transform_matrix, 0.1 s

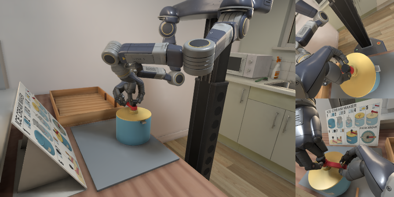R 423 -45 155, 0 77 -64, 100 1 0, 10, tips 16 31 124, 25 57 126, 6 57 125, -10 43 56, -22 42 51. L 417 34 186, 0 1 -100, 94 35 0, 27, tips 14 -24 124, 23 -65 125, 5 -66 124, -10 -43 56, -22 -42 51. Base. Camera 772 688 445, -51 -80 -31, -85 52 5
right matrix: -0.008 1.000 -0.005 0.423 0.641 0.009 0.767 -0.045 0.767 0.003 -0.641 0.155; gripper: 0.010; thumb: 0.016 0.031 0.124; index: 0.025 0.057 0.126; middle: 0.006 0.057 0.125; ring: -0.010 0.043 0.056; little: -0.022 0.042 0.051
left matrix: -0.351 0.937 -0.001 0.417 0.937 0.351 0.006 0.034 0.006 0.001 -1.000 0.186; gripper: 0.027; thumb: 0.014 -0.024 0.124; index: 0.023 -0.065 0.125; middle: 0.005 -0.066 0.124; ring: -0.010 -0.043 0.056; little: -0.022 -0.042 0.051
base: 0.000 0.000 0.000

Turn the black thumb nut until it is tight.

right matrix: -0.007 1.000 -0.005 0.423 0.644 0.008 0.765 -0.045 0.765 0.002 -0.644 0.154; gripper: 0.000; thumb: 0.016 0.046 0.119; index: 0.023 0.051 0.123; middle: 0.006 0.049 0.122; ring: -0.010 0.043 0.055; little: -0.021 0.041 0.051
left matrix: -0.753 0.658 0.001 0.416 0.658 0.753 0.005 0.034 0.003 0.004 -1.000 0.186; gripper: 0.035; thumb: 0.016 -0.021 0.124; index: 0.023 -0.071 0.125; middle: 0.006 -0.071 0.125; ring: -0.010 -0.042 0.060; little: -0.022 -0.041 0.053
